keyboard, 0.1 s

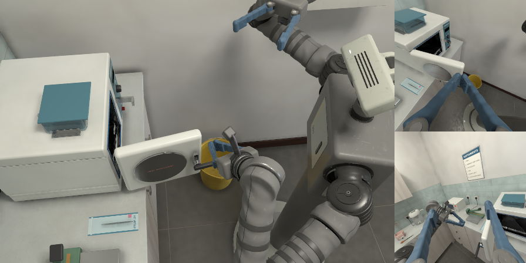R 162 581 706, -65 7 -76, -75 12 65, 124. L 55 817 509, -37 60 71, 90 4 43, 0. Camera 2073, 0 82 57, 100 -1 0

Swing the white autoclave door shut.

L> a12 f17 w3 k2 l1
